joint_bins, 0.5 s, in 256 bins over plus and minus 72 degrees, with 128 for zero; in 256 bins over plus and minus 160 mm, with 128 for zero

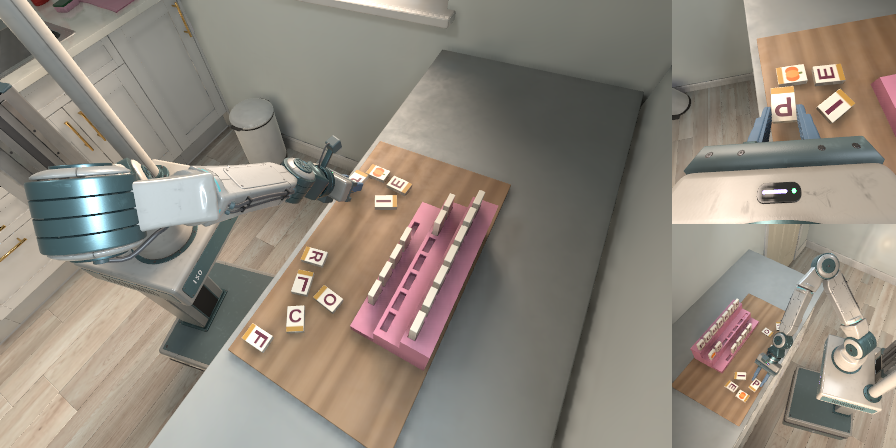R joints 39 50 67 134 44 -9 72, 464 242 55, 28 65 -71, 93 -37 3, 35. Torso joints 513. Base. Camera 670 -281 718, -26 50 -83, 95 30 -11

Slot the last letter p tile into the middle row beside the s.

106 74 97 118 121 156 118 60 128 128 128 128
